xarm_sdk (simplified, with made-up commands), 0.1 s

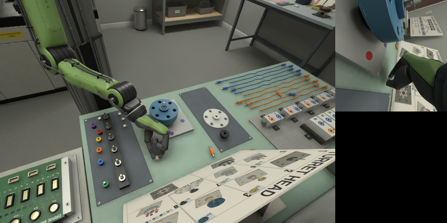R 568 -298 873, 36 -58 -73, 85 53 0, 0, tips 15 36 125, 16 58 126, 7 44 67, -10 41 59. Base. Camera 701 -514 1365, -30 60 -74, 87 49 5
arm.set_servo_cartesian([567.8, -297.9, 872.5, 179.9, 43.0, 122.0])
arm.set_gripper_position(0)
arm.move_thumb(14.5, 36.2, 124.7)
arm.move_index(15.8, 57.9, 125.5)
arm.move_middle(6.7, 44.2, 67.4)
arm.move_ring(-9.9, 41.4, 59.2)
base.move(0.0, 0.0, 0.0)

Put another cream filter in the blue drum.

arm.set_servo_cartesian([567.9, -298.3, 873.2, 179.7, 36.4, 115.9])
arm.set_gripper_position(4)
arm.move_thumb(15.6, 43.3, 122.7)
arm.move_index(16.0, 52.4, 123.8)
arm.move_middle(6.7, 44.4, 67.3)
arm.move_ring(-9.9, 41.9, 60.5)
